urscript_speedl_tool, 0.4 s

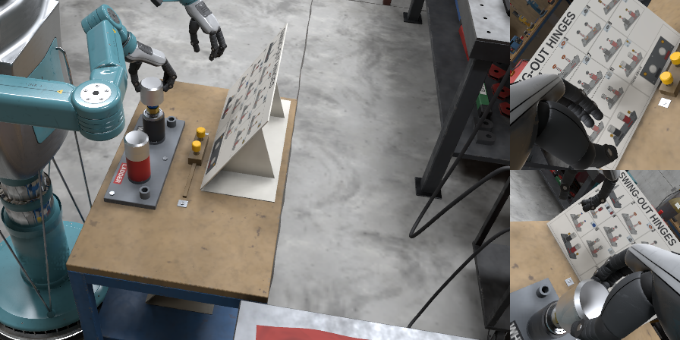R -189 931 1213, 0 100 0, 96 0 28, 50, tips 14 14 124, 21 79 125, 4 79 125. L -64 929 1375, 0 100 1, -84 0 54, 38, tips 15 -21 125, 21 -73 126, 4 -73 125. Base. Camera 1123, 6 71 71, 100 -8 0

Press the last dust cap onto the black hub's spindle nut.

speedl(in_tool([-0.002, 0.000, 0.015, 0.00, 0.00, 0.00]), a=5) # right
rq_move(161) # right
set_thumb([0.002, 0.002, 0.000]) # right
set_index([0.000, 0.000, 0.000]) # right
set_middle([0.000, 0.000, 0.000]) # right
speedl(in_tool([0.000, 0.000, 0.000, 0.00, 0.00, 0.00]), a=5) # left
rq_move(153) # left
set_thumb([0.000, 0.000, 0.000]) # left
set_index([0.000, 0.000, 0.000]) # left
set_middle([0.000, 0.000, 0.000]) # left
set_base([0.000, 0.000, 0.000])
